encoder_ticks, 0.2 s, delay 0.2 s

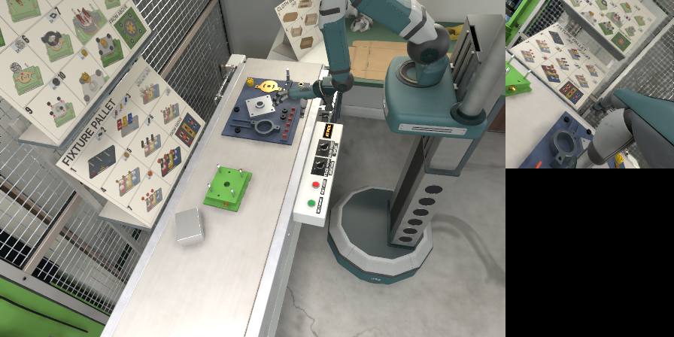R joints 0 47 146 -76 3, 485 18 163, 44 3 -90, 90 -4 44, 96, tips 15 -12 123, 21 106 124, 4 106 125. Torso joints 866. Base. Camera 295 967 1077, 23 -56 -79, -97 -22 -12
2047,2582,3706,1185,2078,96,15,-12,123,21,106,124,4,106,125,866,0,0,2048

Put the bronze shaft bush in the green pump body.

2155,2381,3654,1604,2073,96,15,-12,123,21,106,124,4,106,125,866,0,0,2048
